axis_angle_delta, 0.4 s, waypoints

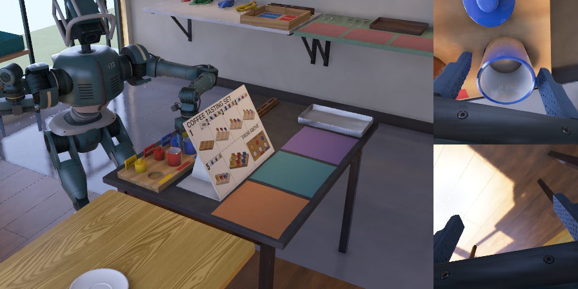R 284 -374 213, -1 -1 -100, 25 97 -1, 110. L 480 204 58, -1 1 -100, 7 100 1, 80. Base. Camera 1982 -775 1007, -71 52 -47, 59 80 0

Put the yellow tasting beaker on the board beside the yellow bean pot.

right position: 0.0 0.0 0.0; rotation: -0.25 0.11 0.96 0.3
left position: 0.0 0.0 0.9; rotation: -0.13 -0.84 0.53 0.8; gripper: 8.2
base: 0.0 0.0 0.0
